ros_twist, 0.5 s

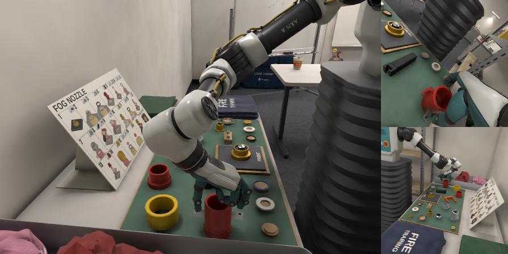R 296 -475 91, 0 0 -100, -27 96 0, 79, tips 15 0 124, 24 93 125, 6 94 125, -9 41 66, -21 39 59. Base. Camera 753 -473 490, -90 -12 -42, -13 99 -2

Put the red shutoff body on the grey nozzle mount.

twist: {linear: {x: -0.002, y: 0.000, z: -0.002}, angular: {x: 0.00, y: 0.00, z: 0.00}}
gripper: {position: 0.055}
thumb: {thumb_x: 0.000, thumb_y: 0.022, thumb_z: 0.000}
index: {index_x: 0.000, index_y: -0.021, index_z: 0.000}
middle: {middle_x: 0.000, middle_y: -0.020, middle_z: 0.000}
ring: {ring_x: 0.000, ring_y: 0.000, ring_z: 0.000}
little: {little_x: 0.000, little_y: 0.000, little_z: 0.000}
cmd_vel: {linear: {x: 0.000, y: 0.000}, angular: {z: 0.000}}
